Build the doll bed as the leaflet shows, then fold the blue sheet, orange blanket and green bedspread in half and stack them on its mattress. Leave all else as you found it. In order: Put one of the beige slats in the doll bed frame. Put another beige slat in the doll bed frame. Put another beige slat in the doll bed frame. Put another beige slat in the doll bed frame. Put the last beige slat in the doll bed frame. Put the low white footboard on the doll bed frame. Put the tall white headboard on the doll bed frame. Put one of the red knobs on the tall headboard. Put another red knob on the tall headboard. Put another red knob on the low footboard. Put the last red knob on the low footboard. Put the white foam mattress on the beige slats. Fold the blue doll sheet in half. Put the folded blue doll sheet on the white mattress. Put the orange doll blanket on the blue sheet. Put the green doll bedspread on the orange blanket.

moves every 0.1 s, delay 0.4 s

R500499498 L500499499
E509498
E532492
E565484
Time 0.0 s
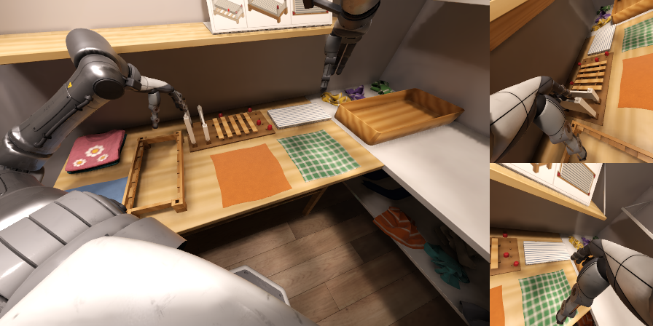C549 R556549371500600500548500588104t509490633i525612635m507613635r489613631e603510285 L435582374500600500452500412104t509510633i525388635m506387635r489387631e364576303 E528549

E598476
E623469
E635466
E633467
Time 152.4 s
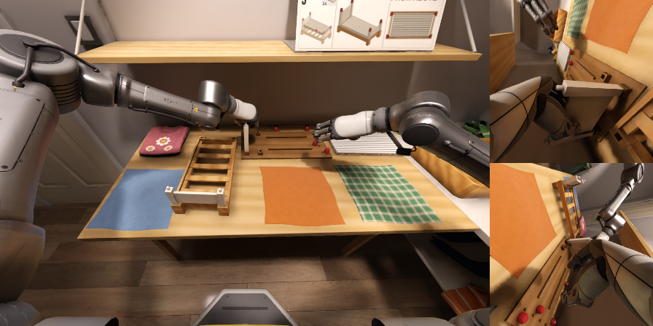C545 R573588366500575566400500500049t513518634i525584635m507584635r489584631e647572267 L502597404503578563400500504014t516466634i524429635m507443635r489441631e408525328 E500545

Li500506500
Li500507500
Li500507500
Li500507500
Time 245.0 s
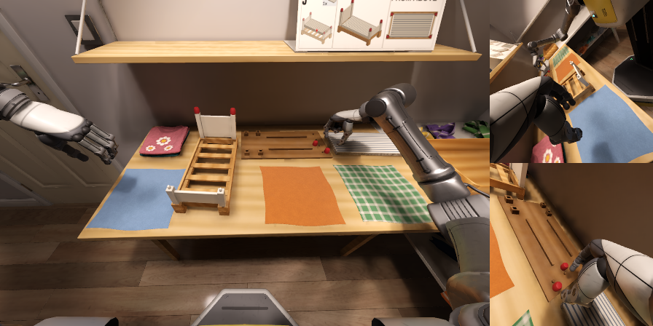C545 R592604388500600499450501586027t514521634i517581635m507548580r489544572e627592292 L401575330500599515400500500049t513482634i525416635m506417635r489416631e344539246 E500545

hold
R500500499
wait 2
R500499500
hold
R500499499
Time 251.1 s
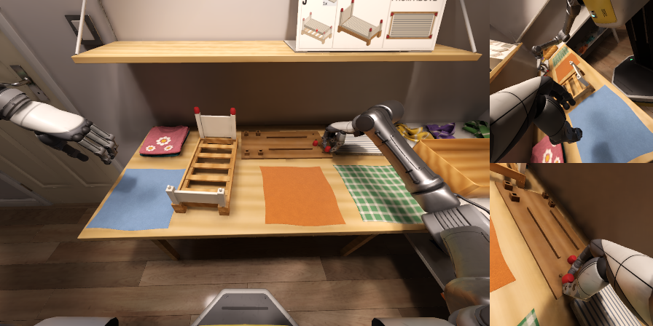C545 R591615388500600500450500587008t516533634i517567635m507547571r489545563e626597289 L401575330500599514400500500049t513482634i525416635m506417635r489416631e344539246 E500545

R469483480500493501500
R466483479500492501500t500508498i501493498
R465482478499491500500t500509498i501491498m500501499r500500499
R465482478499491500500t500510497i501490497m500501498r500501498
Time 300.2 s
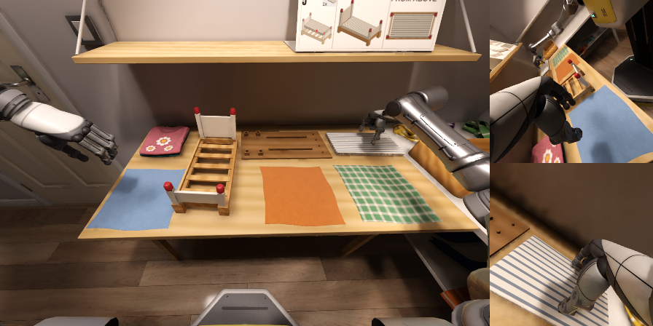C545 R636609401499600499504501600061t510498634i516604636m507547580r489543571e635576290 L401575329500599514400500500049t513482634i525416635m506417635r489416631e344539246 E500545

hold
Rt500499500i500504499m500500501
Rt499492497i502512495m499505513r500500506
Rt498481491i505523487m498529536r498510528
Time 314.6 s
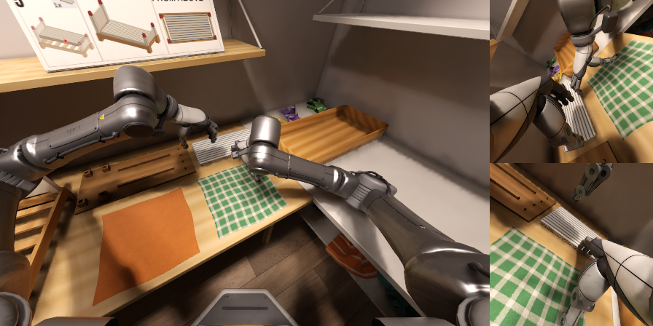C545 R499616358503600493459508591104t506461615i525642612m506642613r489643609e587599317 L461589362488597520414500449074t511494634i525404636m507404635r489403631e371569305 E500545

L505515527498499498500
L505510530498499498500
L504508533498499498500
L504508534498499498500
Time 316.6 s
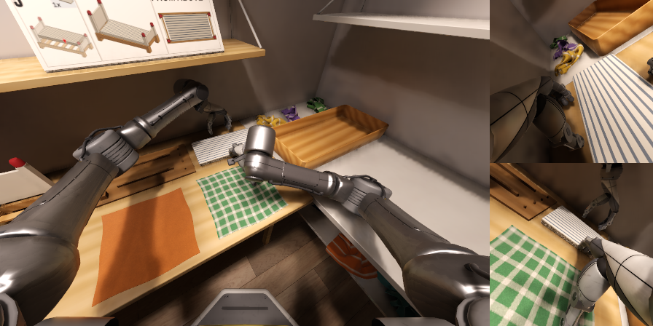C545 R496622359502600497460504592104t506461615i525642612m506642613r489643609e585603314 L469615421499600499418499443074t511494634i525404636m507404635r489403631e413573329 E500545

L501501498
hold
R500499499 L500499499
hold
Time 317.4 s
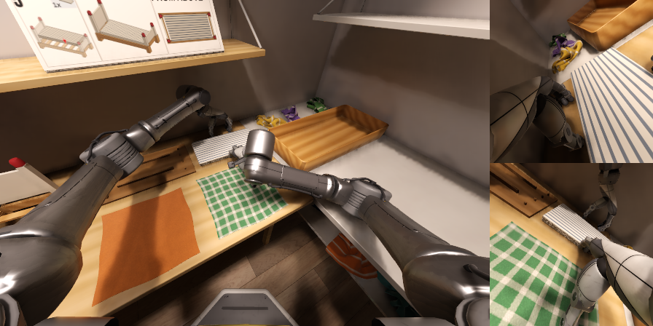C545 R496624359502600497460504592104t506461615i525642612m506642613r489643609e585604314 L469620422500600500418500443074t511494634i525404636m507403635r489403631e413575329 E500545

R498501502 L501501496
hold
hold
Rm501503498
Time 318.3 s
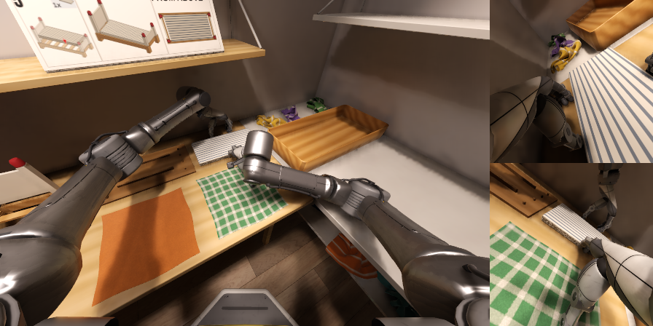C545 R495625360501600497460503592104t506461615i525642612m507642613r489643609e584604314 L470620421500600500417500444075t511495634i525404636m507403635r489403631e412576329 E500545

hold
R500499500
R499499500 L501499498i500499500
R499499500
L501499498t500499501
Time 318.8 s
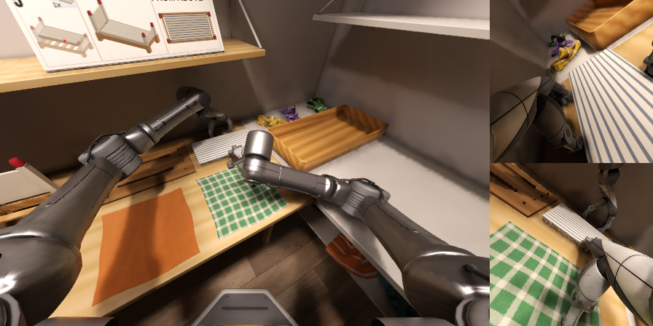C545 R495625360501600497460503592104t506461615i525642612m506642613r489643609e585604314 L470620420500600500417500444076t511496633i525404636m507403635r489403631e412576328 E500545

R500499500
L501499498
hold
Lt500496500i500502500m500502500
Lt500488500i500507500m500504500
R500499500 L501499498t501479499i500511500m500506500
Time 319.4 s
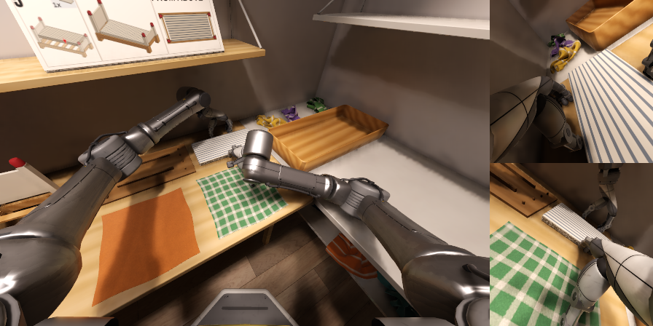C545 R495625361501600497460503592104t506461615i525642612m506643613r489643609e584604314 L470620420500600500417500444076t511496634i525404636m507403635r489403631e412576328 E500545

R499499501 L501499497t501482499
Rm502503498 Lt500492499i500502500m500501500
L502500497t498501500i500496500m500498500
Lt498509500m500501500r500505500
R500499499500500500500 L500499499500500500500t498514500i500494500m500498500r500502500
L500499499t497516499i500493500m500496500r500499500
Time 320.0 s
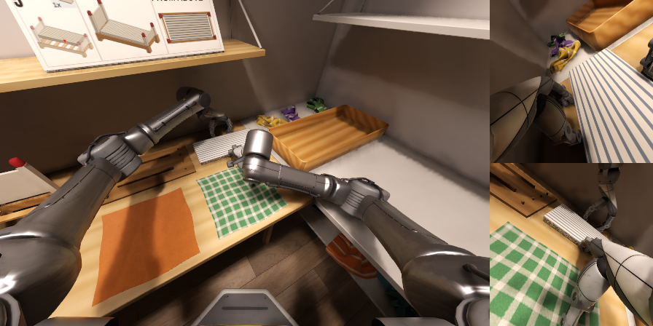C545 R495625361501600497461503592104t506461615i525642612m505641613r489643609e584604314 L470621420500600500417500444054t513481634i525414636m507409635r489403631e411576328 E500545

Lt498514499m500495500
Lr500497500
Li501497499
Lt499504499i501496499m500498500r500497500
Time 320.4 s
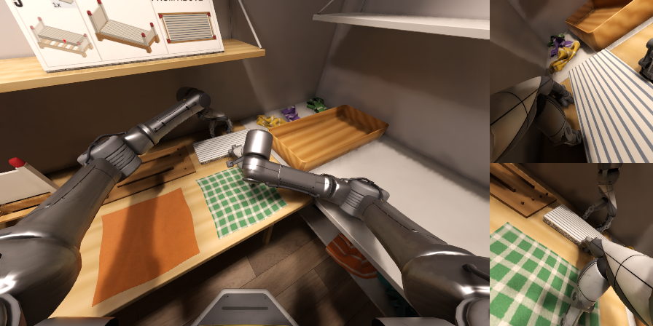C545 R494625361501600497461503592104t506461615i525642612m508644612r489643609e584604314 L470621420500600500417500444067t512491634i525408636m507408635r489406631e412576328 E500545

Rm500501500 Lt500502499i501495499m500498500r500498500
R500499500m499501500 L501498497t500501500i500496500
R500499501m499500500 Lt500499500
R500498500 L501497498t500498500
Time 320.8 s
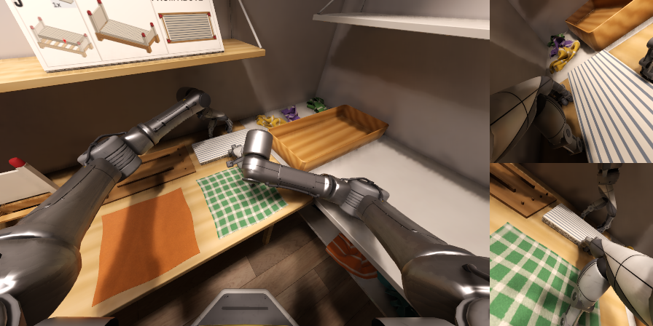C545 R495625361501600497461503592104t506461615i525642612m508644612r489643609e584604314 L470621420500600500417500444081t510501633i525404635m507403635r489403631e412577328 E500545

R500497500 L501496498t500498500
R500495499 L501495498t500494501i500504501m500501500
R500494499 L500493499t500489501i500507501m500502500
R500493499 L500492499t500487501i500508501m500503500
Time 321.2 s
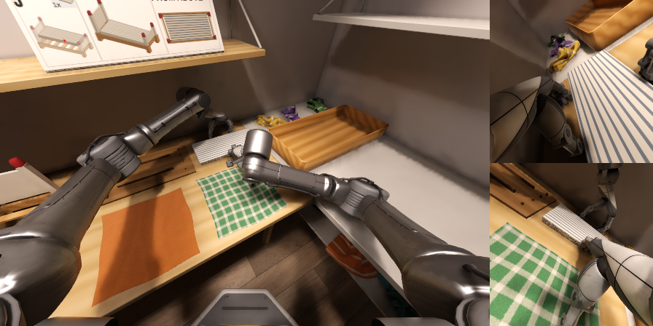C545 R494625361501600497461503592104t506461615i525642612m507643612r489643609e584604314 L470621419500600500417500444084t510501633i525400635m507402635r489401631e411577328 E500545

R500492499 L500492499t500492500i500504500m500502500
R501491499 L500491498t499506499i500496499m500498500
R501491499m500499500 L500491498t498510499
R500492499 L500492499t499508500
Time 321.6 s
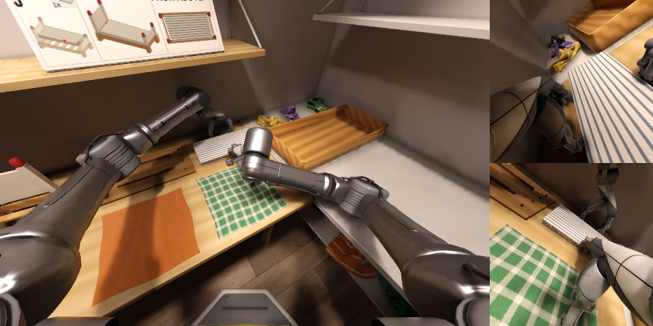C545 R494623361501600497461503592104t506461615i525642612m507643612r489643609e584603315 L470618419500600500417500444074t511494634i525404636m507403635r489401631e411576328 E500545

R500495499 L501494499t500502500
R500497499
hold
hold
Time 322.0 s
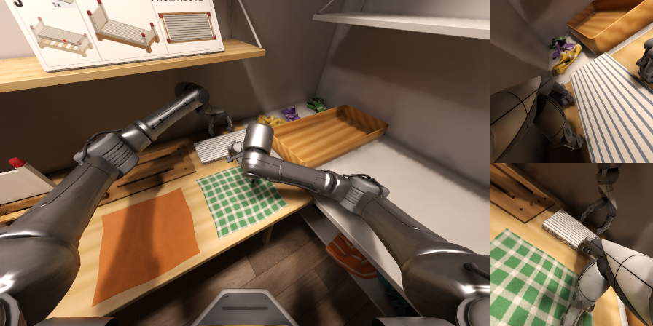C545 R495620361501600497461503592104t506461615i525642612m506643612r489643609e583601316 L470615419500600500417500444078t511497633i525402635m507402635r489401631e411574328 E500545

hold
hold
hold
R501499499 L501498498
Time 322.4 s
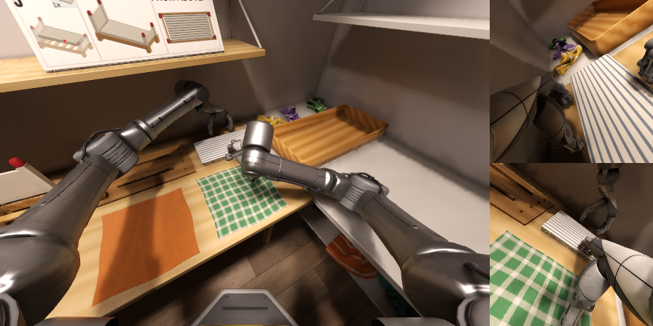C545 R494619361501600497461503592104t506461615i525642612m506643612r489643609e583601316 L470614419500600500417500444079t511497634i525402635m507402635r489401631e411574328 E500545

hold
L501499499
L501499499
hold
R501499499
R501498499501503501500 L500499500
R502496500502506501500 L501499501499500499500
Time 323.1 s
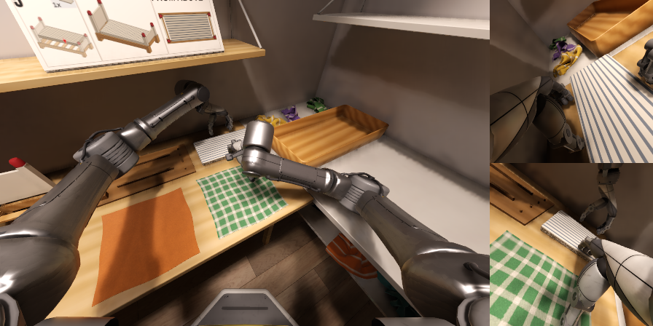C545 R495619361501600497461503592104t506461615i525642612m506643612r489643609e583601316 L471614419500600500417500444079t511497634i525402635m507402635r489401631e411574328 E500545

R502495500503509501500 L502499502498500499500
R502494499503511502500 L501499503498500499500
R503493499504513502500 L501500503498499499500
R503492500504514502500 L502500503497499499500
R502493499504513502500 L501499503497500499500
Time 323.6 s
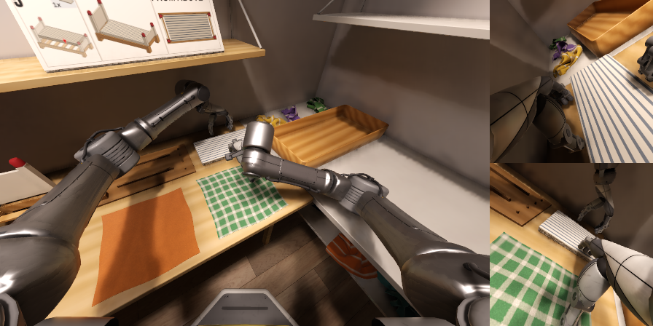C545 R495618362500600499466501594104t506461615i525642612m506643612r489643609e582602316 L471614420501600499417500444079t511497634i525402635m507402635r489401631e413573329 E500545

R503494499504512502500 L501499503498500499500
R502495499503509502500 L502499502499500499500
R501496499502506501500 L501499501499500499500
hold
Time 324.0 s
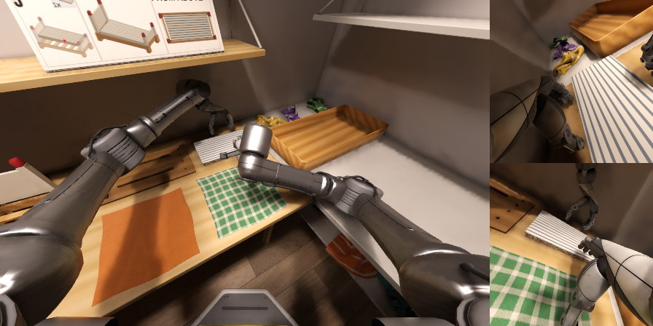C545 R496615362497600505486495599104t506461615i525642612m506643612r489643609e579605316 L471615422502600494418499443079t511497634i525402635m507402635r489401631e417571331 E500545

R500499500
hold
hold
Rt500500499
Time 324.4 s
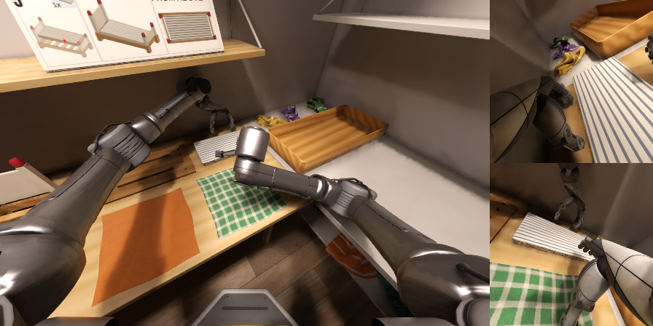C545 R497614362495599510499490600104t506461615i525642612m506643612r489643609e577606315 L472615423504600492418499443079t511497634i525402635m507402635r489401631e420570332 E500545

Rt501511507i501503499m500502501
Rt507553522i502507497m499509502r498503500
Rt514596516i503508496m499518500r496508499
Rt521619488i503507496m498519498r494510498
Rt518592471m499513496r494508498
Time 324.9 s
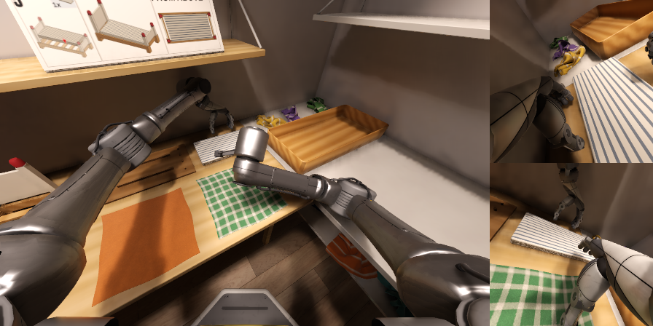C545 R497614362495599509498490600104t506461615i525642612m506643612r489643609e577606315 L472615423504600492418499443079t511497634i525402635m507402635r489401631e420570332 E500545

Rt511552471i501502498m499504499r496503501
Ri500502499r498500502
Rt501504496i501496504m500488512r500496504
Rt500498498i502485514m500442527r502464521
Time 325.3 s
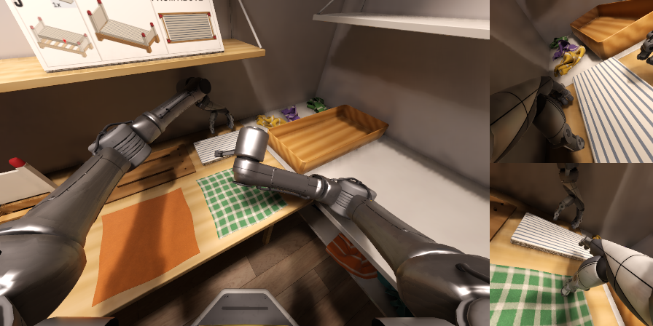C545 R497614362495599509498490600074t522567629i528652607m505664611r484652607e577606315 L472615423504600492418499443079t511497634i525402635m507402635r489401631e420570332 E500545

Rt499491498i503477519m501392502r506408510
Rt499489496i502475517m501394449r507393464
Rt498488497r505426436
Rt499495497i500490505r502475449
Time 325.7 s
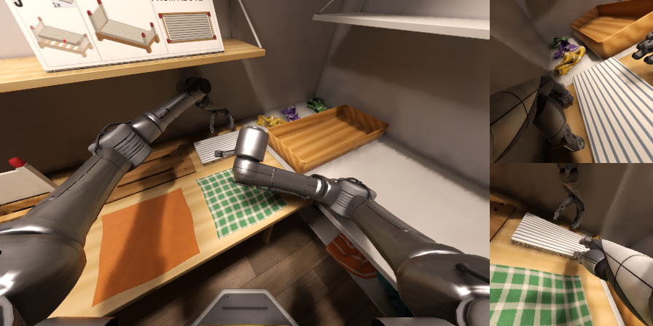C545 R497614362495599509498490600039t529599607i529651609m505659617r482651610e577606315 L472615423504600492418499443079t511497634i525402635m507402635r489401631e420570332 E500545

Rt499496501i500493503m500499489
Rt500499499m500500497r500501493
Rt500498500m500500497
R500501499t500499501 L500500498
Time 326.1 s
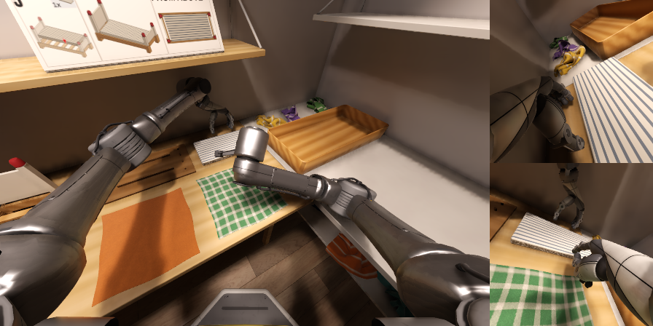C545 R497614362495599509498490600000t528588602i531624628m505543579r489539576e577606315 L472615423504600492418499443079t511497634i525402635m507402635r489401631e420570332 E500545

R500503500t500499501 L500501498
R499505500m501500497 L500503499
R499506501 L501504499
R500508501e503500499 L501504498
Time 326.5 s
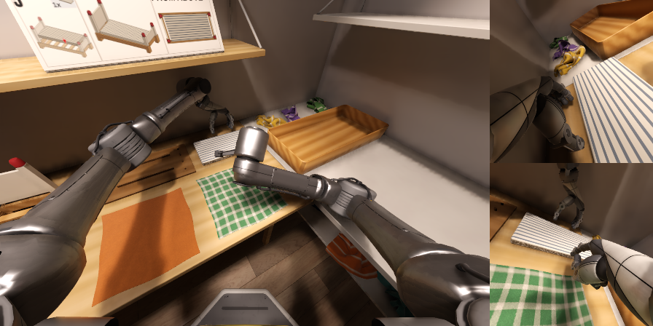C545 R497614362495599509498490600000t527586601i531619630m505543575r489540564e577606315 L472615423504600492418499443079t511497634i525402635m507402635r489401631e420570332 E500545

R500508501t500499500 L500505498
R499508501m500500497 L500505498
R499508501 L500504498
R500506501 L500503498
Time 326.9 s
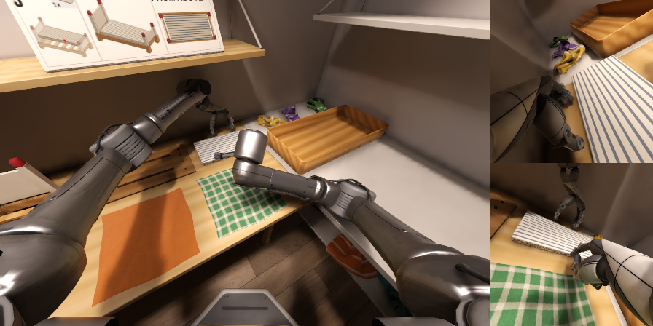C545 R496616363496599509498491600000t527586602i531619631m506543573r489540563e577606315 L472617423504600492418499443079t511497634i525402635m507402635r489401631e420571332 E500545

R500503500 L500502498
Rm500500497
hold
hold
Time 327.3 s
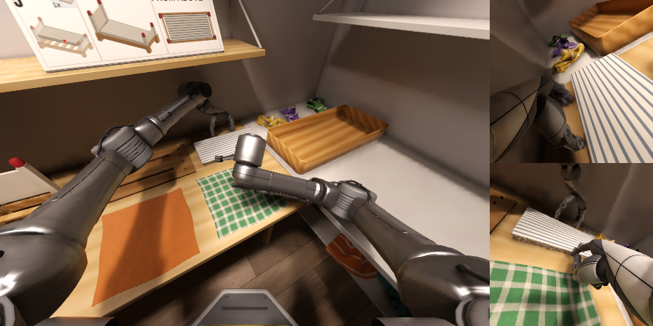C545 R496620364496599509498491600000t527586601i531619631m506543572r489540563e578608314 L472619423504600492418499443079t511497634i525402635m507402635r489401631e420572331 E500545

R499503501500501500500
R498506502 L499499498
R498505502 L500501498
R499504500 L501502497
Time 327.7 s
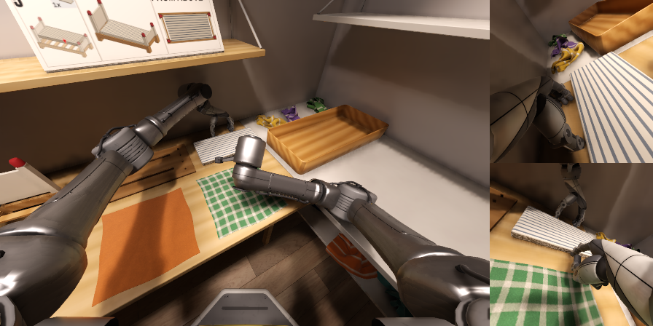C545 R496621364495599509498491600000t527585602i531619631m505543571r489540563e578608314 L472620423504600492418499443079t511497634i525402635m507402635r489401631e420573331 E500545

R499503501 L502501495
R498502502 L502499495
R498501502 L503498495
R497500502i500500501 L504498494
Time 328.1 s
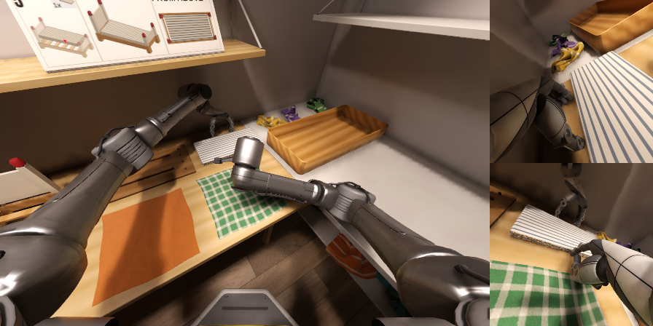C545 R495623366496599510499490600000t527585602i531619631m505543570r489540563e577608313 L472621422504600492418499443079t511497634i525402635m507402635r489401631e420573331 E500545

R497500503 L503499494
R496500503i501504499 L503500494
R497499504i502505498 L504500494i501500500
R498499503i503507498 L504499494500499500500t500499501i502500501
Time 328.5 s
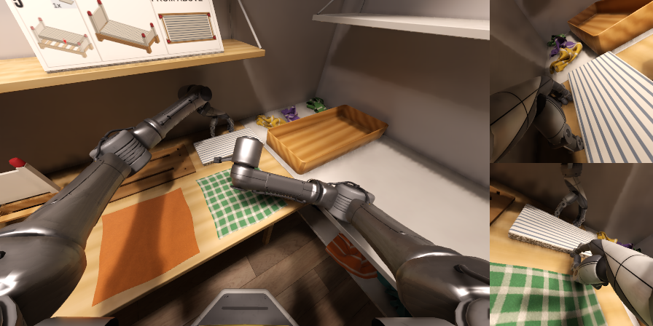C545 R494624367496599510500490600000t527585602i530614632m505543570r489540563e576608314 L472620421504600492418499443080t511497633i524402635m507402635r489401631e418574331 E500545

Ri504509497
Ri505510497
Ri506512496 Lt500498500i502500500
Ri506513495
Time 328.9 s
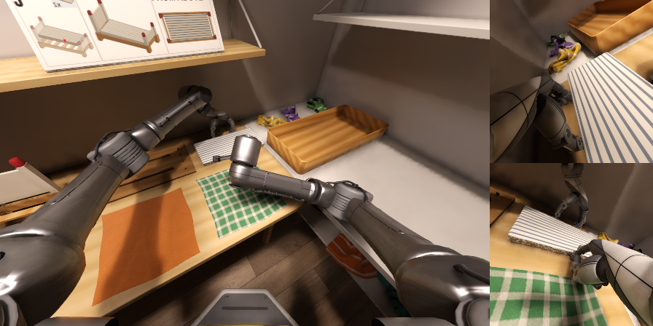C545 R494623368496599510500490600000t527585602i528609634m505543570r489540563e575608314 L473621419504600493418499443080t511498634i524401635m507402635r489401631e416575330 E500545

Ri505514495e502495503
Ri505514494e509483510
R499498501i505515494e514470516
R499498501i504514494e515463518
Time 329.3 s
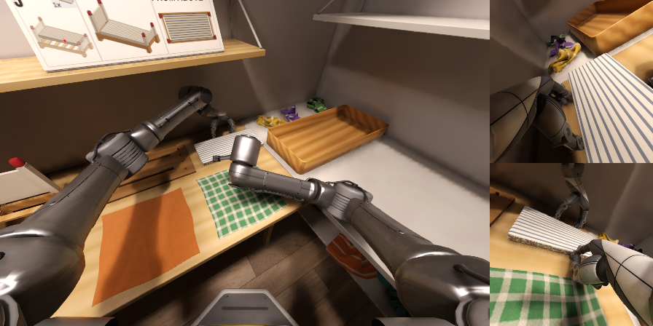C545 R493624368496599509500491600000t527585602i530611634m505543570r489540563e575608314 L473621419504600492418499443079t511497634i525401636m507402635r489401631e416576330 E500545

Ri504515493e514459518
Ri504515493e510468513
Ri504514493
hold
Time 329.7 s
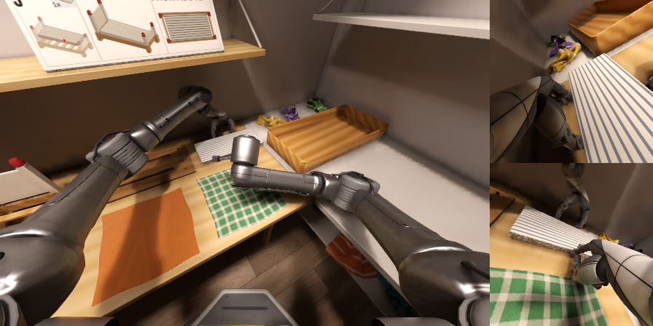C545 R493624368496599509500491600000t527585602i531616632m505543570r489540563e580597320 L473621419504600492418499443079t511497634i525401636m507402635r489401631e416576330 E500545

hold
hold
Ri503509495 Lt500499499i501501499
R500498500i502508496
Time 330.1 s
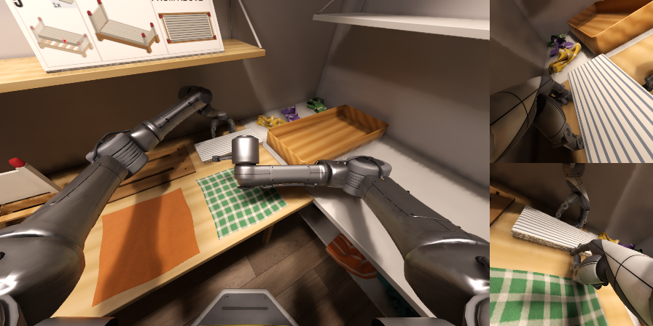C545 R493624368496599509500491600000t527585602i532621630m505543570r489540563e583589323 L473621419504600492418499443079t511497634i525401636m507402635r489401631e416576330 E500545

R500497500 L502498497
R500496500i502508496 L502496498i501501500
R500495500i502507497 L501495498
R500494500i501506497 L501494498t500500501i501502501
R500492500i501505498 L501493498
